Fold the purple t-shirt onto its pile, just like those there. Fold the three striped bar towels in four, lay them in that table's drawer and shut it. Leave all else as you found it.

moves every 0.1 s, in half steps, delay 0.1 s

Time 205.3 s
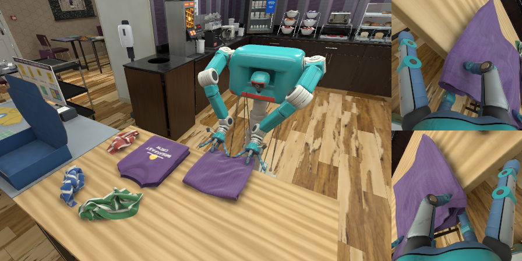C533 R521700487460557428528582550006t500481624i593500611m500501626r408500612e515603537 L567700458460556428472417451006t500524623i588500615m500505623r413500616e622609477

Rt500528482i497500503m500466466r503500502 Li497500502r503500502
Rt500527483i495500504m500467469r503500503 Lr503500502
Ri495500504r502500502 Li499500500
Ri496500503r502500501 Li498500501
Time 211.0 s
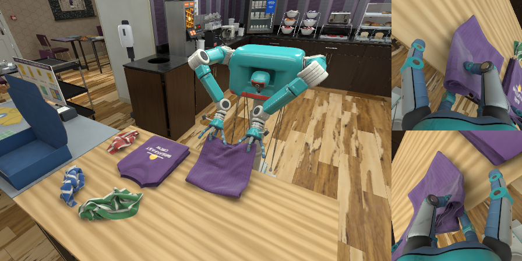C533 R517671479467574441536567565003t500484623i576500622m500500624r416500618e503574545 L564670453466574442464433436005t500524622i575500622m500505623r424500622e628574473

R492430486514500492500e510436513 L493430483514500492500e511438512
R491432484517500493500e512440514 L493432483514500492500e511444512
R489432481517500493500e514446513 L492432482514500492500e511452512
R489432481516500491500e511456515 L489432481516500491500e512462509
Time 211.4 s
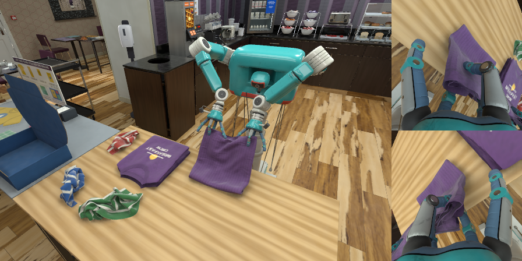C533 R515657476472582450540557572003t500484623i576500622m500501624r416500618e505561548 L562656449471581450460442429005t500524622i575500622m500505623r424500622e631561475

R490432483516500491500 L488432479516500491500e515472505
R491432484516500491500 L490432483516500491500
R493432488516500491500 L492432486516500491500
R497432495516500491500 L496432493516500491500
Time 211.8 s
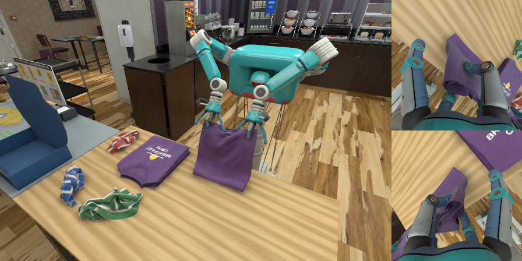C533 R512642472477589460543546577003t500484623i576500622m500501624r416500618e504555551 L560642445477589460457454423005t500523622i575500622m500505623r424500622e634556475

R500432500516500491500 L501430497516500491500
R505428504516498491500 L505428504516500491500
R508428507516498491500 L508428507516500491500
R510428510517500493500 L510430510514500492500
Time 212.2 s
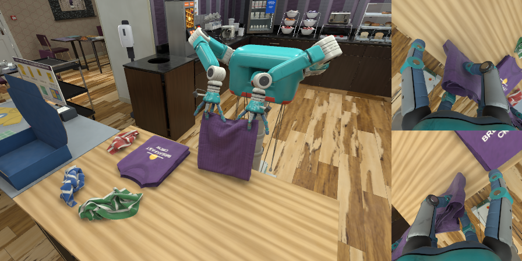C533 R513628472484594470546534582003t500484623i576500622m500501624r416500618e503553553 L560627445483594471454466418005t500523622i575500622m500505623r424500622e637554475

R512430514517500493500 L512432514514500492500t500477488
R513436518514500492500 L514434517514500492500
R513440523512500493500 L514440520514500492500
R517444529510500494500 L516444528509500492500
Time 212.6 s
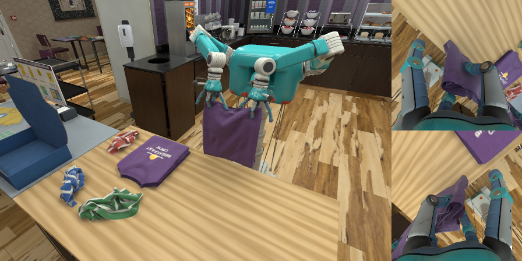C533 R515614475490598481547521585002t500485623i576500622m500501624r416500618e505549555 L563614448488598482453478415005t500523622i575500622m500505623r424500622e638550477

R522446538509500495500 L522444538508500493500
R527448547510500497500 L527448547507500496500
R528454553510500497500 L530454552507500496500
R529464555507500496500e497468532 L531466554507500496500
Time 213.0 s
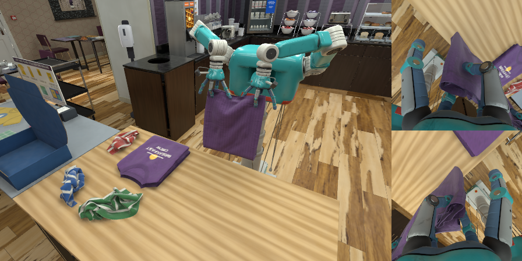C533 R520603483493599488548513587002t500485623i576500622m500501624r416500618e505543560 L568603456492599488452486414005t500523622i575500622m500505623r424500622e643544479

R529474555507500496500 L531474554507500496500
R530482556505500497500 L532480555507500496500e529474513
R532486555505500497500 L532484555505500497500
R533486557 L533488557503500498500
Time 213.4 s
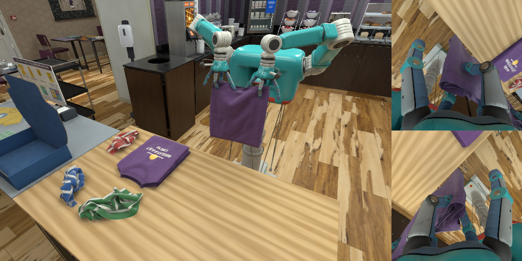C533 R527599495496600492548509587002t500485623i576500622m500501624r416500618e503538567 L575598468495600493452491413005t500523622i575500622m500505623r424500622e649538482

R533488557503500498500 L533490557503500498500
R532492555503500498500 L532492555503500498500
R527494551503500498500 L529492550503500498500
R522496543 L523494540
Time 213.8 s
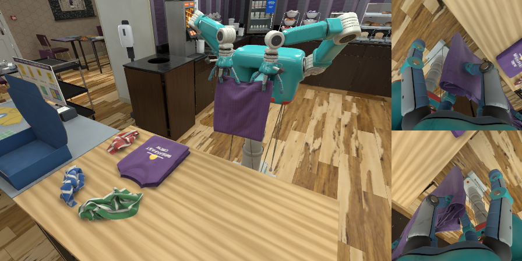C533 R534597507497600495549506587002t500485623i576500622m500501624r416500618e502534574 L581597480496600495451494413005t500523622i575500622m500505623r424500622e655535484

R515496530502500499500 L517496529502500499500
R509496516 L510498517
hold
hold
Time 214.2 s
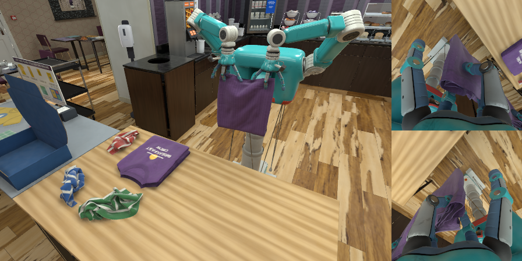C533 R537597512498600496549505587002t500485623i576500622m500501624r416500618e501533576 L584597485497600496451495413005t500523622i575500622m500505623r424500622e657534484

hold
hold
hold
hold
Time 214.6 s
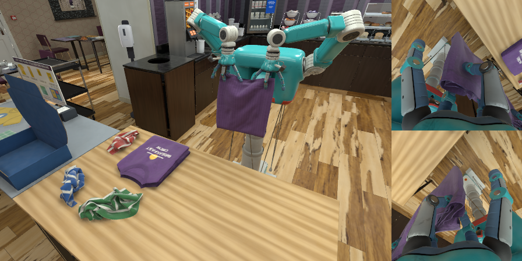C533 R536597512498600496549505587002t500485623i576500622m500501624r416500618e501533576 L584597485497600496451495413005t500523622i575500622m500505623r424500622e657534484

Lm500533470
hold
hold
hold
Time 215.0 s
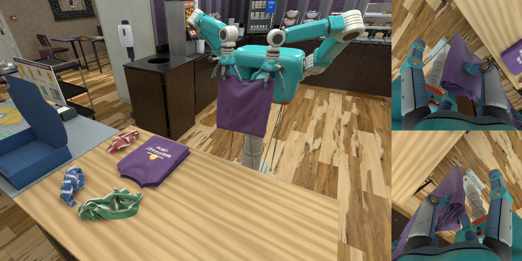C533 R536597512498600496549505587002t500485623i576500622m500501624r416500618e501533576 L584597485497600496451495413005t500523622i575500622m500505623r424500622e657534484

hold
hold
hold
hold
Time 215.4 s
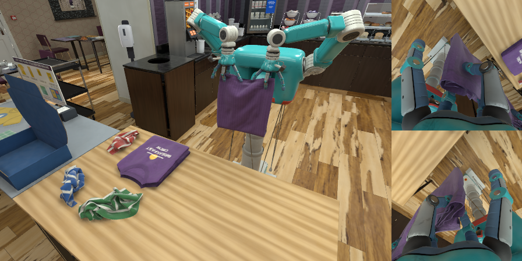C533 R536597512498600496549505587002t500485623i576500622m500501624r416500618e501533576 L584597485497600496451495413005t500523622i575500622m500505623r424500622e657534484

hold
hold
hold
hold
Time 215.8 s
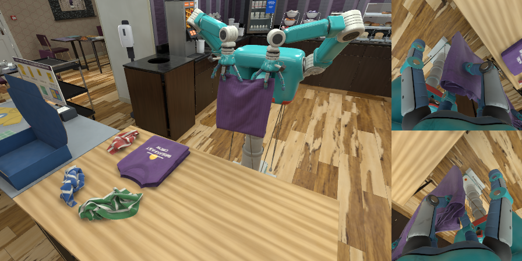C533 R536597512498600496549505587002t500485623i576500622m500501624r416500618e501533576 L584597485497600496451495413005t500523622i575500622m500505623r424500622e657534484

hold
hold
hold
hold
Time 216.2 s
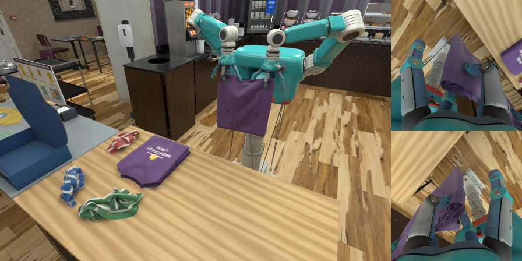C533 R536597512498600496549505587002t500485623i576500622m500501624r416500618e501533576 L584597485497600496451495413005t500523622i575500622m500505623r424500622e657534484

hold
hold
hold
hold
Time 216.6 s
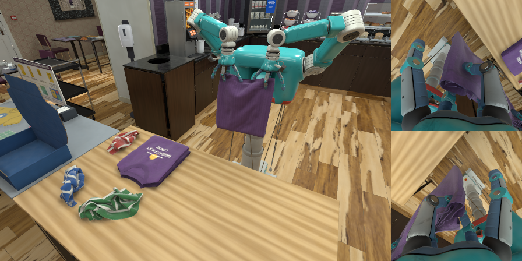C533 R536597512498600496549505587002t500485623i576500622m500501624r416500618e501533576 L584597485497600496451495413005t500523622i575500622m500505623r424500622e657534484

hold
hold
hold
hold
hold
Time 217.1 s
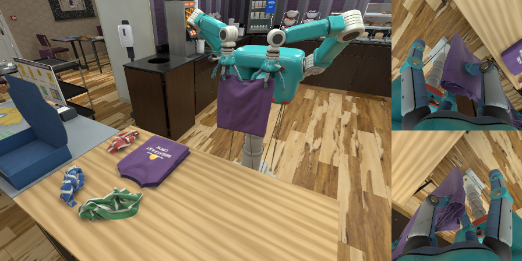C533 R536597512498600496549505587002t500485623i576500622m500501624r416500618e501533576 L584597485497600496451495413005t500523622i575500622m500505623r424500622e657534484

hold
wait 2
B500500497
B501500492
B502500484
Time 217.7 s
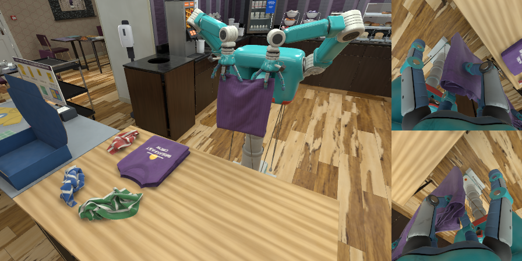C533 R536597512498600496549505587002t500485623i576500622m500501624r416500618e501533576 L583597485497600496451495413005t500523622i575500622m500505623r424500622e657534484

B503500476
R500496504 L500496504 B504499469
Re506494501 B505498464
R498498501 B506496459
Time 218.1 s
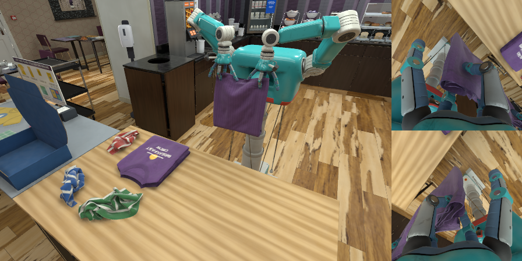C533 R530597517498600496557505582002t500485623i576500622m500501624r416500618e501533584 L575596486497600496443495418005t500523622i575500622m500505623r424500622e647534478

B507495454
L497498500 B508494449
L498498501500502500500 B508492447
R499498501 B509490445
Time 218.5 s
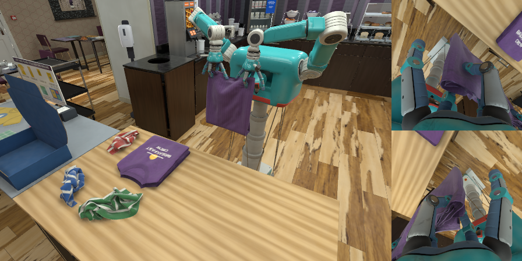C533 R520597528497600496570505572002t500485623i576500622m500501624r416500618e503533599 L558597490496600497430495429005t500523622i575500622m500505623r424500622e629534470

B510488440
B511486438
R499498502 B512483436
L499496502 B513481434
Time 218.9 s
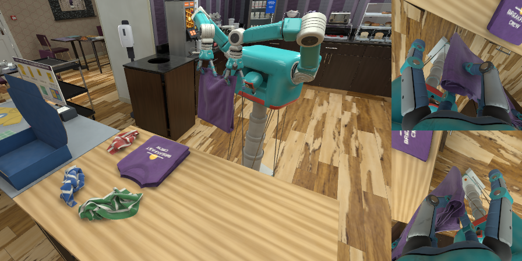C533 R509597545496600497584504554002t500485623i576500622m500501624r416500618e509533618 L538597499496600498416495447005t500523622i575500622m500505623r424500622e602534463

L499496502 B514478438
B515476439
R500498500 B516474437
B516472436
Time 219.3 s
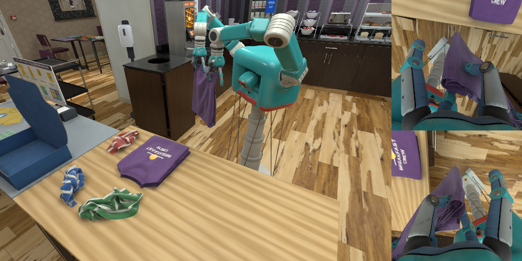C533 R501597565496600498595505532002t500485623i576500622m500501624r416500618e519533636 L518596514495600499405495469005t500523622i575500622m500505623r424500622e571534464

Rm500467469 B515470437
B515467439
B515464441
B514462442
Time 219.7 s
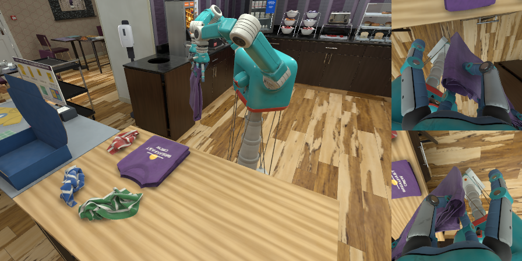C533 R497597587495600499600505508002t500485623i576500622m500501624r416500618e531533651 L500596532495600500400495493005t500523622i575500622m500505623r424500622e540534471

L500498502 B513461443
B512458448
B511456452
B510453456
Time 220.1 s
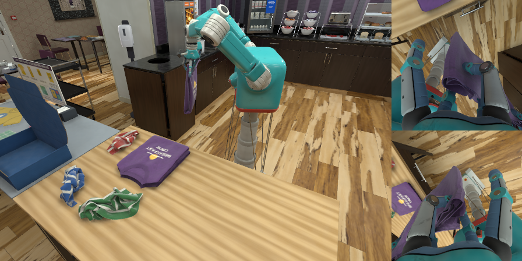C533 R497597606495600500599505485002t500485623i576500622m500501624r416500618e545533661 L489596552495600501401495515005t500523622i575500622m500505623r424500622e513534484

B509451460
B508449466
B507447472
B506446477
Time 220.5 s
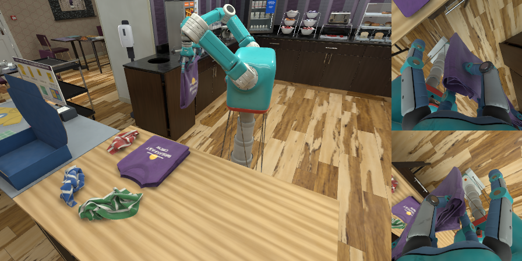C533 R499597621496600501595505469002t500485623i576500622m500501624r416500618e556533667 L482596569496600502405495532005t500523622i575500622m500505623r424500622e495534497

B504444483
B502443490
B501441496
R504496498 B500440503
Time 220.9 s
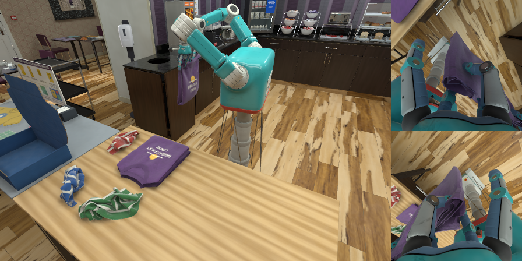C533 R501597629496600501591504460002t500485623i576500622m500501624r416500618e562533669 L479597580496600502409495541005t500523622i575500622m500505623r424500622e485534507

L503496497 B498439510
B497438515
B502439509
B513440503
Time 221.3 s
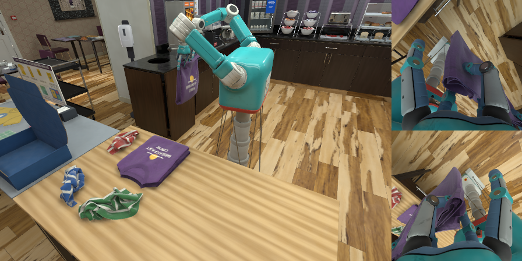C533 R501597630496600502591505459002t500485623i576500622m500501624r416500618e562533670 L478596580496600503409495542005t500523622i575500622m500505623r424500622e482534508

B527440514
B538442519
B547443521
L499498498500498500500 B553444521
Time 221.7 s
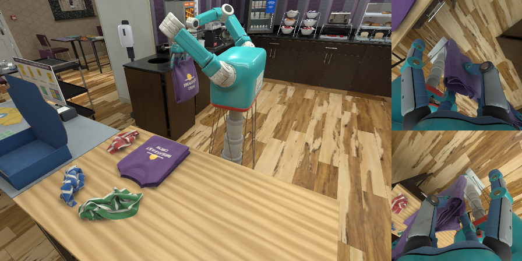C533 R485597640496600502590504458002t500485623i576500622m500501624r416500618e547533678 L461597590496600503410495543005t500523622i575500622m500505623r424500622e466534517

L506496499 B557445522
R502496499 B558446522
B555447522
B550448522
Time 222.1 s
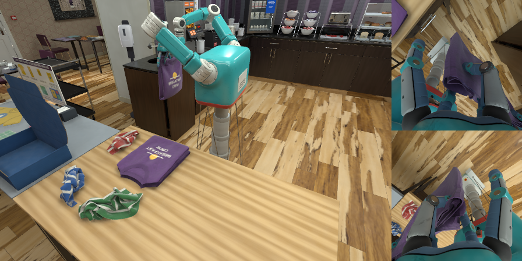C533 R461597652496600502590504457002t500485623i576500622m500501624r416500618e524533690 L437597602496600502410495543005t500523622i575500622m500505623r424500622e442534529

R507496496 B542448523
B532449524
B519449524
B506449524
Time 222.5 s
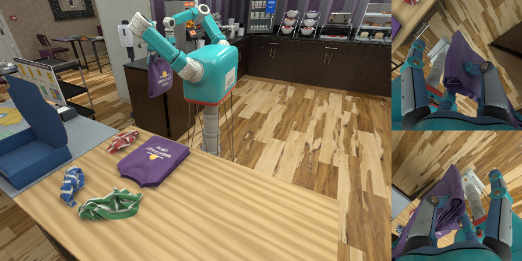C533 R447597659496600501590504457002t500485623i576500622m500501624r416500618e510532697 L423597609496600502410496543005t500523622i575500622m500505623r424500622e428533536

B499449527
B497450524
B497452517
B498452527
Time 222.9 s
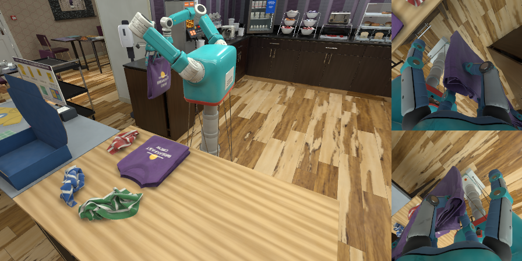C533 R444597655496600502592505462002t500485623i576500622m500501624r416500618e504532697 L423596605496600503408495538005t500523622i575500622m500505623r424500622e430534533

L498498501 B499452541
B500454549
B500455553
B501457564
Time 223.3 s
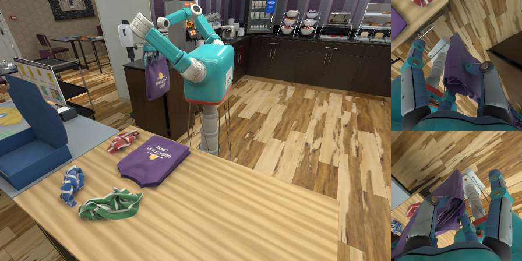C533 R437597649495600501596505471002t500485623i576500622m500501624r416500618e492533696 L421596597496600502404495529005t500523622i575500622m500505623r424500622e435534525

R497498499 L499498498 B502459570
B502460575
B503462584
B504465583
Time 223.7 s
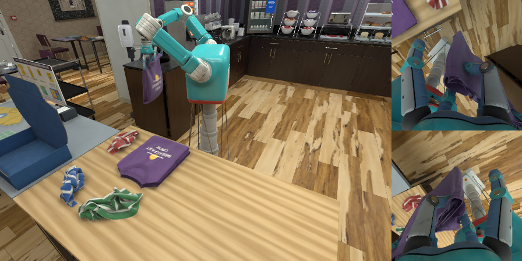C533 R427597637496600500599504486002t500485623i576500622m500501624r416500618e478533693 L420597583495600501401495514004t500523622i575500622m500505623r424500622e443534516

B505468587
L500498500 B506470598
R500498496 B507473602
B508476602
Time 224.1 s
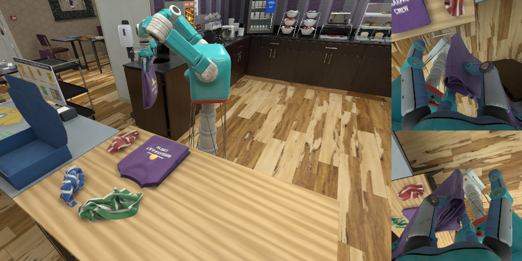C533 R417597616496600499599505510002t500485623i576500622m500501624r416500618e450533681 L422597562495600500401495490004t500522622i575500622m500505623r424500622e463534501

R502498500500498500500 B508480601
B509483602
B510486600
R501496498 L501498498 B511489598
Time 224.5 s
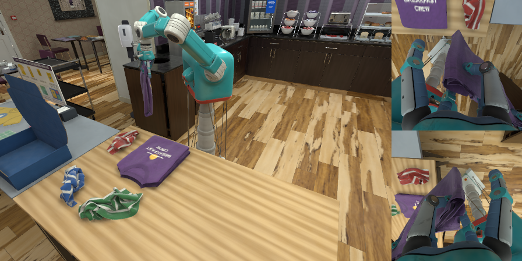C533 R411597592496600498594504535002t500485623i576500622m500501624r416500618e426533663 L430597541495600499406495466004t500522622i575500622m500505623r424500622e484534492

B511491598
B511494594
B512497590
B513500584
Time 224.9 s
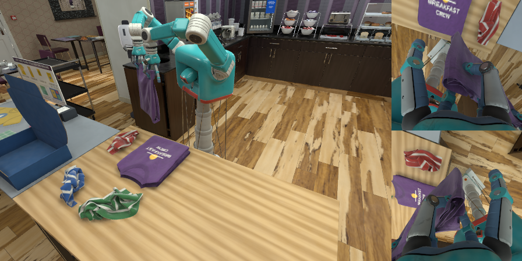C533 R411597567497600497582504558002t500485623i576500622m500501624r416500618e408533640 L442597522496600498418495443004t500522622i575500622m500505623r424500622e507534489

B513503580
B513505575
B512507567
B511510556
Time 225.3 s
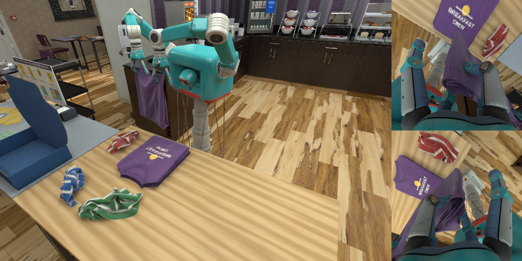C533 R415597544497600497566504575002t500485623i576500622m500501624r416500618e396533614 L456597507496600497433495426004t500522622i575500622m500505623r424500622e527534490

B510512548
B508514538
B506516530
R500496503500502500500 L498496501 B505517526
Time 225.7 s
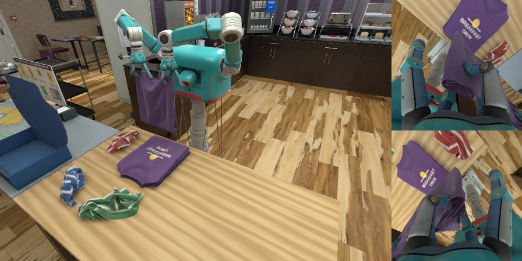C533 R420597528498600496554504584002t500485623i576500622m500500624r416500618e390533595 L466597499497600496445495416004t500522622i575500622m500505623r424500622e539534493

R501496504 B504518521
B502520513
B500521511
B500521509
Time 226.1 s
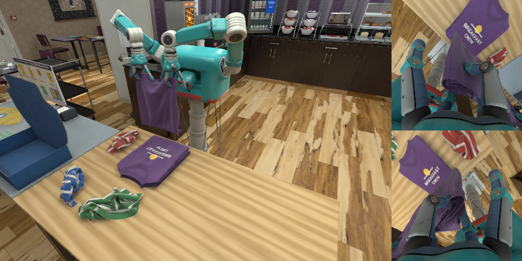C533 R421597523498600497551504586002t500485623i576500622m500500624r416500618e389533588 L468597495497600496450495414004t500522622i575500622m500505623r424500622e542534494

hold
hold
hold
R499498503
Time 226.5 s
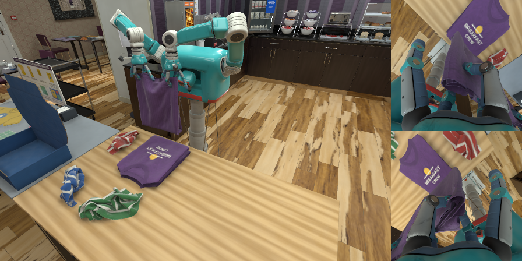C533 R422597523498600496550504587002t500485623i576500622m500500624r416500618e389533588 L469597496497600496450495413004t500522622i575500622m500505623r424500622e543534494

hold
hold
B500500500
hold
